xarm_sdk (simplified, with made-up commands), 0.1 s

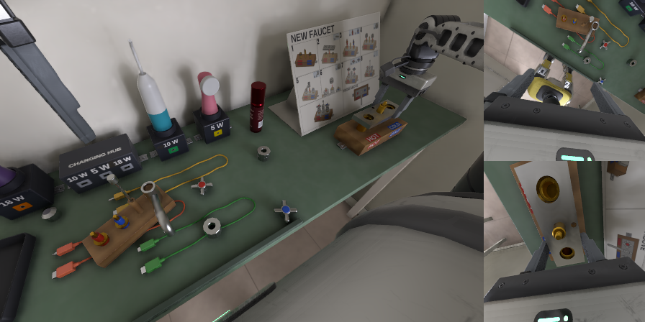R 328 -690 95, -1 0 -100, 100 -2 -1, 60. L 261 69 358, 0 0 -100, 34 -94 0, 110. Base. Head -30 50. Camera 106 -39 463, 55 -32 -77, -51 -86 0
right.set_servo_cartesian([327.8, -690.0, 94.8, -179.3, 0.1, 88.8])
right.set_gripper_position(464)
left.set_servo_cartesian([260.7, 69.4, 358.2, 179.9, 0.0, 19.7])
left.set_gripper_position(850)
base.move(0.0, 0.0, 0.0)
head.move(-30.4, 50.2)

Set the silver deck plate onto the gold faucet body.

right.set_servo_cartesian([327.8, -690.0, 89.8, -179.4, 0.1, 88.8])
right.set_gripper_position(387)
left.set_servo_cartesian([260.5, 69.6, 358.3, 179.9, -0.1, 19.7])
base.move(-0.1, 0.0, 0.0)
